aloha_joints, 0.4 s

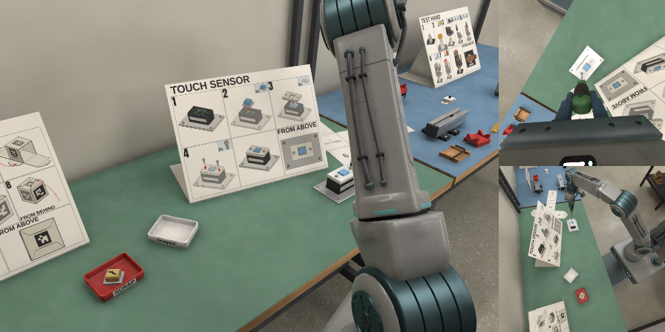R joints 37 39 -41 75 25 74 163, 352 -516 231, 2 -3 -100, 87 50 0, 31. Torso joints 460. Base. Camera 29 373 636, 50 -67 -54, -79 -61 2
[0.639, 0.674, -0.708, 1.302, 0.445, 1.289, 2.844, 0.28, 0.460, 0.000, 0.000, 0.000]

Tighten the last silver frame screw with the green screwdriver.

[0.737, 0.639, -0.546, 1.289, 0.357, 1.286, 2.171, 0.23, 0.460, 0.000, 0.000, 0.000]
